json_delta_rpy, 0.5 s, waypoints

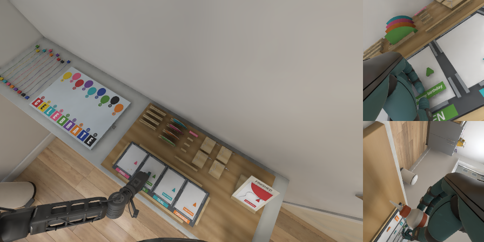R -58 -234 122, 75 57 -33, -64 74 -19, 27, tips 15 25 125, 24 67 126, 6 68 125, -11 43 55. L 192 194 21, 1 -1 -100, -89 45 -1, 2, tips 17 -33 106, 18 -58 108, 6 -43 69, -10 -42 61. Base. Head 3 69. Camera 216 2 874, 36 2 -93, 4 -100 0

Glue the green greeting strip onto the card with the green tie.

{"right": {"position": {"x": 0.0, "y": 0.0, "z": 0.1}, "grip": 0.13, "thumb": {"thumb_x": -1.0, "thumb_y": 7.0, "thumb_z": -2.0}, "index": {"index_x": -0.4, "index_y": -4.5, "index_z": -1.5}, "middle": {"middle_x": 0.0, "middle_y": -2.0, "middle_z": -1.0}, "ring": {"ring_x": 0.0, "ring_y": 0.0, "ring_z": -0.1}}, "left": {"position": {"x": -0.1, "y": 0.9, "z": -2.4}, "rotation": {"roll": 0.1, "pitch": 0.0, "yaw": 0.0}, "grip": 0.05, "thumb": {"thumb_x": 0.0, "thumb_y": 1.9, "thumb_z": -0.2}, "index": {"index_x": 0.0, "index_y": -2.1, "index_z": 0.0}, "middle": {"middle_x": -0.1, "middle_y": 0.0, "middle_z": -0.1}, "ring": {"ring_x": 0.0, "ring_y": 0.3, "ring_z": 0.6}}, "base": {"forward": -0.1, "left": -0.2, "turn_left": 0.0}, "head": {"pan": -0.1, "tilt": 0.0}}
